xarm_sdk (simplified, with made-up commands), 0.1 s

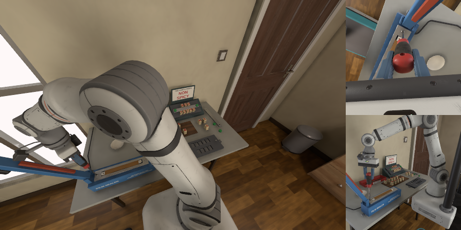R 354 420 260, 0 1 -100, 84 54 1, 31. Base. Camera 2 122 724, 70 -24 -67, -33 -94 0
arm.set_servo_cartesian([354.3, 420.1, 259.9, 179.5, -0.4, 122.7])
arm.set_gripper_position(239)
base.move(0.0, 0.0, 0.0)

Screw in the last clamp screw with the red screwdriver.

arm.set_servo_cartesian([354.9, 419.0, 255.7, 179.7, -0.6, 91.8])
arm.set_gripper_position(1)
base.move(0.2, 0.0, 0.0)
